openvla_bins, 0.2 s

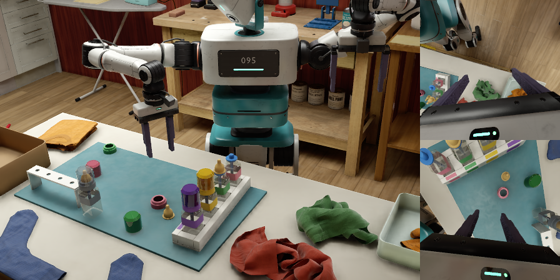R -157 31 1536, 5 88 47, -87 27 -41, 64. L 444 -160 1475, 5 88 48, 99 2 -13, 128. Base. Camera 916, -5 -88 -48

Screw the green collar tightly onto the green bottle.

105 124 157 128 106 115 127 128 128 128 128 128 128 255 128 128 128
